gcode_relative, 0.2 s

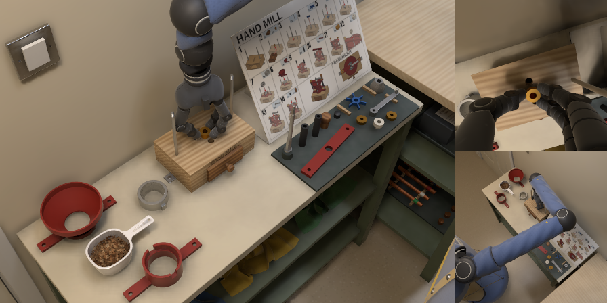R 770 -191 95, -2 -4 -100, -57 -82 4, 18, tips 0 -20 176, 15 20 178, -15 21 178. Base. Camera 243 515 1095, 34 -53 -78, -84 -55 0

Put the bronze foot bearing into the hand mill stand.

G91 G1 X-0.3 Y-1.0 Z2.8 A0.0 B0.0 C0.0 S22.9
M100 (thumb) 0.0 -3.5 -0.1
M100 (index) 0.0 3.7 0.3
M100 (middle) 0.0 3.6 0.4
